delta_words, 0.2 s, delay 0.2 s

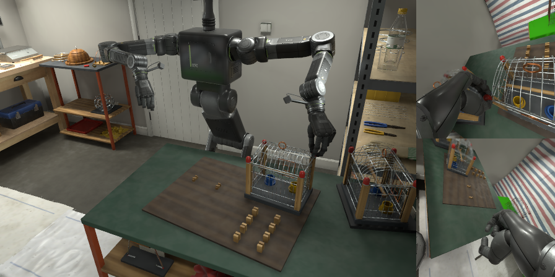R -281 532 1297, 0 100 0, 35 0 -94, 4, tips 17 33 106, 18 61 108, 6 43 74, -10 40 66, -22 39 59. L 350 573 949, -7 99 -7, -21 5 98, 10, tips 15 -34 124, 23 -58 126, 7 -60 126, -10 -43 56, -22 -42 51. Base. Camera 757, -2 47 88, 100 4 0

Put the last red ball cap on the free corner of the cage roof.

R right 0 close 1t500500500i500499500m500500500l500500500 L right 0 close 1t500501500i500500500m500500500r500500500l500500500 B500500500
